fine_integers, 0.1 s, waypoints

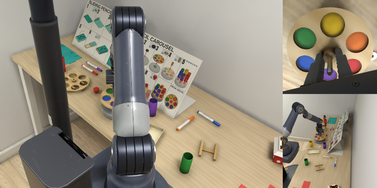R 367 388 99, -1 0 -100, 78 -62 -1, 23. Base. Camera -310 -324 907, 59 50 -63, 69 -72 7
36689,38783,9932,-28215,-13675,102,2313,0,0,0

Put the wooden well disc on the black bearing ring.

36689,38783,6932,-28217,-13826,25,1247,24,-39,-6
